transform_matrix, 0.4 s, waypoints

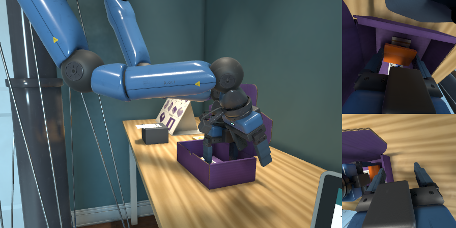R 619 -16 120, 29 41 -87, 64 -75 -14, 80. L 527 87 41, 0 0 -100, -76 -65 0, 81. Base. Camera 614 -622 309, -33 93 -16, 94 34 0
right matrix: 0.709 0.642 0.293 0.619 0.515 -0.755 0.406 -0.016 0.482 -0.137 -0.866 0.120; gripper: 0.080
left matrix: 0.647 -0.763 0.004 0.527 -0.763 -0.647 0.000 0.087 0.003 -0.002 -1.000 0.041; gripper: 0.081
base: 0.000 0.000 0.000

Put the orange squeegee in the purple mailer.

right matrix: 0.709 0.642 0.293 0.619 0.515 -0.755 0.406 -0.016 0.482 -0.137 -0.865 0.120
left matrix: 0.647 -0.763 0.005 0.527 -0.763 -0.647 -0.001 0.087 0.004 -0.004 -1.000 0.028; gripper: 0.075
base: 0.000 0.000 -0.001
